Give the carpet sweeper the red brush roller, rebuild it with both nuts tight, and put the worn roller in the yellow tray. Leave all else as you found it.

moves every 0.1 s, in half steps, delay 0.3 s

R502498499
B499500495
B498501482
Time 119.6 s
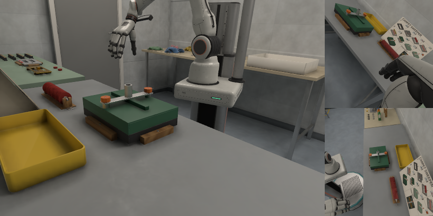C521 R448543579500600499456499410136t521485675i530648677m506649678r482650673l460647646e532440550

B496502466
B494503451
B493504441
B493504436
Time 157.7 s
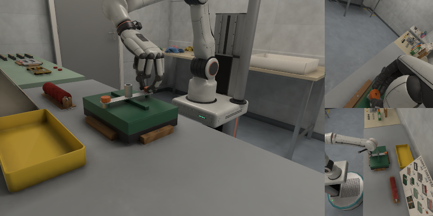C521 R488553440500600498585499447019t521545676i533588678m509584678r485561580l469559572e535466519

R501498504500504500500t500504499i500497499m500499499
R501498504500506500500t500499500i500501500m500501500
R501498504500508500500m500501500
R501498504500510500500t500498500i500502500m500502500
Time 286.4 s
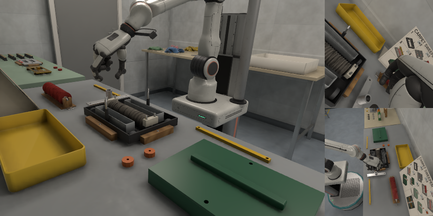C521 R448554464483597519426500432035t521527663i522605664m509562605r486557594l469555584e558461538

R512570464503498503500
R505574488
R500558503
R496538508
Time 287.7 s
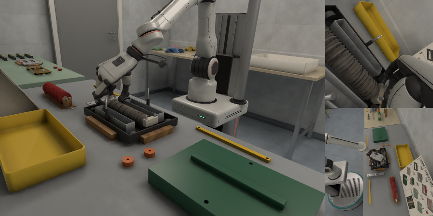C521 R453573447477594525427500432034t521528663i522605664m509562605r486557594l469555584e548462528

Rt499498503i499500500
Rt499501503i500497499m500500499r500500499l501500499
Rt500505501i501495498m500499495r500500496l501501496
R501500502t501507499i501493498
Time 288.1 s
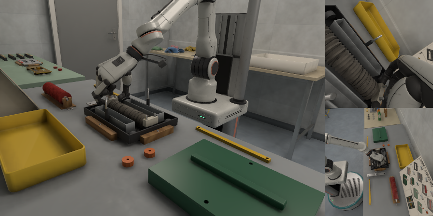C521 R453573447477594525427500432028t523532656i523601657m509562605r486557594l469555584e548462528

R501498502m500500495r500500496l501501496
R501486502t501507495i501492497m500500495r500500496l501501497
R501472502r500501496l501501497
R501454502m500500496r500501496l500501497
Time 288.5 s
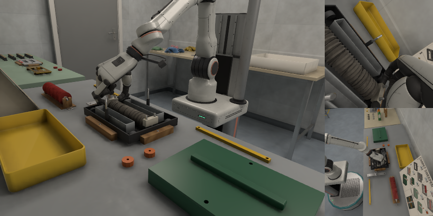C521 R453573447477594525427500432026t523533658i523600657m509561600r486557589l470556580e548462528

R501442502t501506498m500500496r500501496l500501497
R501434502m500500496r500501496l500501497
R501436502m500501496r500501496l500501497
R500460500
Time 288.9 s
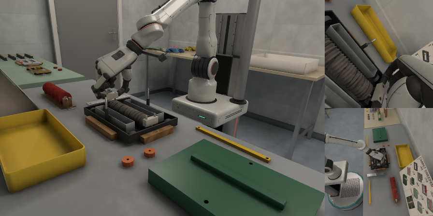C521 R453566447477594525427500432026t523533655i523599656m509561595r486558585l470558576e550462530

R500486500m500502498r499502498
hold
hold
R530490473
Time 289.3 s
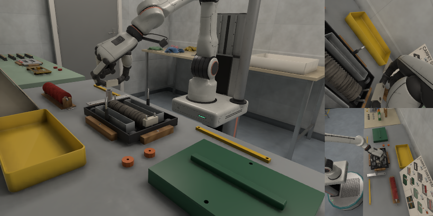C521 R453555447477594524427500431026t523533655i524599656m509562590r486559581l469559573e553461533

R559480443
R574480429
R574488429
R573494432500500500500
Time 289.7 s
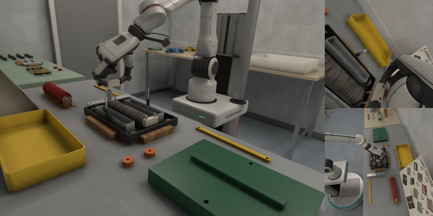C521 R457554443477594524427500432027t523533655i524599656m509563589r486560580l469559573e553461533

R572496430
R572500430
R572504430
R572508430
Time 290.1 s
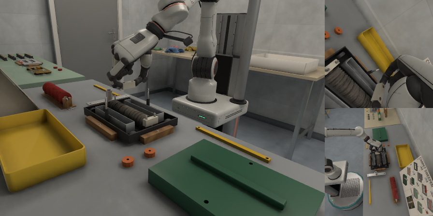C521 R473551428476594525427499432027t523533655i524599656m509563589r486560580l469559573e552462529

R570510431
R569520435
R567532437
R562546441500500500500
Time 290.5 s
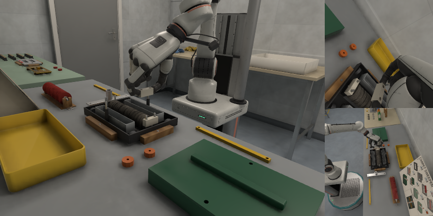C521 R489553412476594525427500432027t523533655i524599656m509563589r486560580l469559573e551463520

R558556444
R549566452
R539570463
R523568481
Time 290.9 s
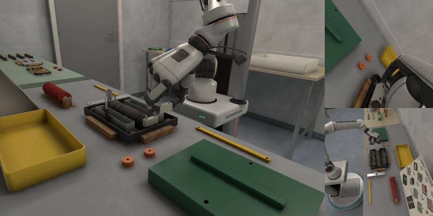C521 R504561398476593526427500432027t523533655i524599656m509563589r486560580l469559573e552467507

R511560494
R503544500
R500526503
R498512504
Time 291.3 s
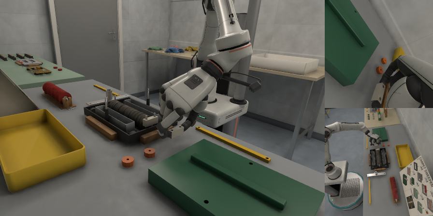C521 R511576391476593526427500432027t523533655i524599656m509563589r486560580l469559573e553472496

Rt499506499i501492497m500501499r500501499
hold
hold
Rt501503499i501496499
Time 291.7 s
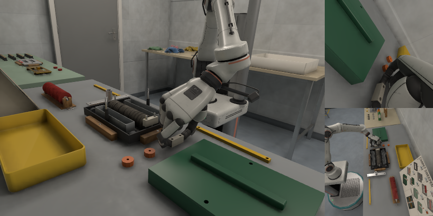C521 R511582391476594525427500432027t523533655i524599656m509563589r486560580l469559573e553473493

Rt501500500i500500501m500499501r500499500
Rt501499500i500501500
Rt500499500i499502501
Rt500498501i499502503
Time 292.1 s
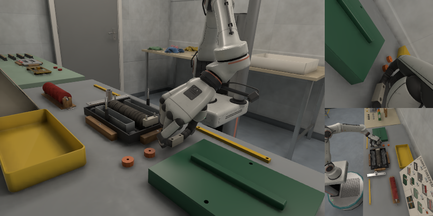C521 R511582391476594525427500432028t522532655i524599655m509564589r486561580l469559573e553473493

Rt499497503i499503505r500501500
Rt497496506i498505508m500499506r500500504l500500503
Rt499498505i498506508m500499508r500499505l500499505
Rt500499504i498507507m500500509r500496506l501496506
Rt499501502i498508506m500500508r500498507l501497506
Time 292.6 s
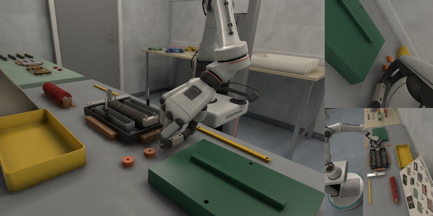C521 R511581390476594525427499432032t522529658i523601659m509563590r486560580l469559573e553473493

R498490504t498501502i499509505m500500507r500499506l500500504
R497456505t498500501i499510504r500501505l500501504
R486424511496500495500t502499500i500504500m500500502r500500503
R469404525488500489500i501497496m500500501r500500502
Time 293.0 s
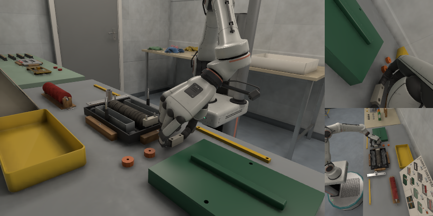C521 R512580390475594524427498432033t520528662i522602665m509562600r486557588l469555580e553473494

R452416542482500481500i501495496l501499501
R437434555478500477500
R432468559476500474500
R435506554475500476500
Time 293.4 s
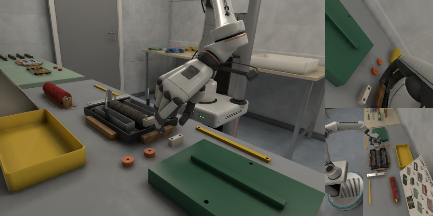C521 R509567393479595521427499432037t521527663i521609667m509562605r486557593l469556584e553468503

R451538541482502484500
R477560522491502492500
R495560507
R500544503
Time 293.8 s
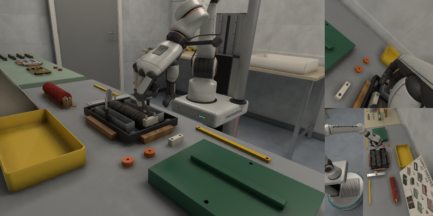C521 R496560403497600504428500431036t521527663i522606665m509562605r486557593l470556584e550463520

R501522502
R500508503
R500500503
hold
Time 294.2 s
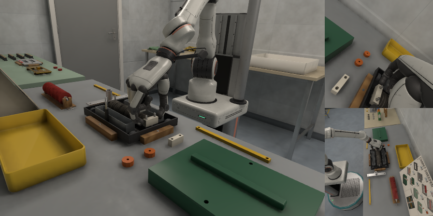C521 R493571405501600500427501432036t521527663i522606665m509562605r486557593l470556584e549464519

hold
Rt502505492i501495492
hold
Rt501504494i501496494
Rt500502499i500500499
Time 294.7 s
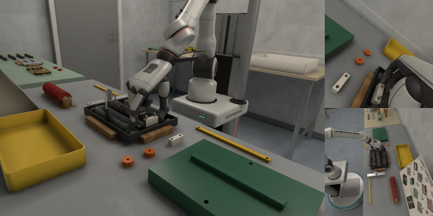C521 R493573405500600500427500432036t521527663i522606665m509562605r486557593l470556584e548464518

Rt499500503i500498500m500500499
Rt500503503i501495500m500500496r500500496l500501497
Rt500506501i501493499m500500495l501500496
Rt501507499m500500495r500500496l501501496
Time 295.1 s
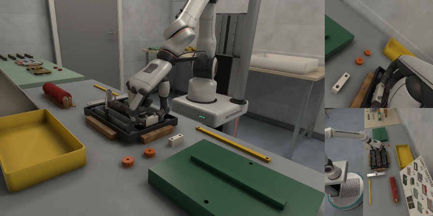C521 R493573405500600500427500432028t523532655i523601657m509562605r486557593l470556584e549464518

R501494502t502509494i501492497m500500496r500500496l501501496
R501484502m500500496r500500496
R498470501m500500496r500501496l500501497
R498460501t501507497m500500496r499501496l500501497
